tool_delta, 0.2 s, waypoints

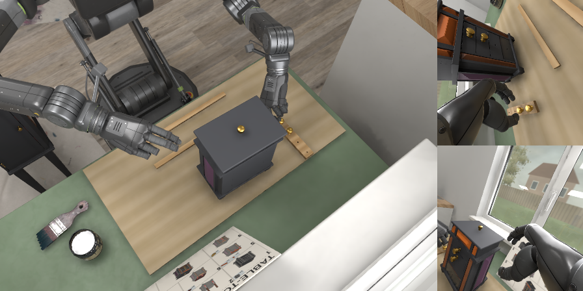R -117 799 389, 61 79 2, 71 -53 -47, 60, tips 15 9 125, 24 84 125, 7 84 126, -10 40 66, -22 39 59. L 192 1008 592, 47 87 -14, 52 -14 84, 28, tips 15 -25 124, 24 -68 126, 6 -69 125, -10 -41 66, -21 -39 59. Base. Camera 1887, 1 90 43, 100 -1 0

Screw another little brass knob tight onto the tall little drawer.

R500500500500500500501t500500500i500500500m500500500r500500500l500500500 L483500513502522480499t500500500i500499500r500500500l499500499 B500500500
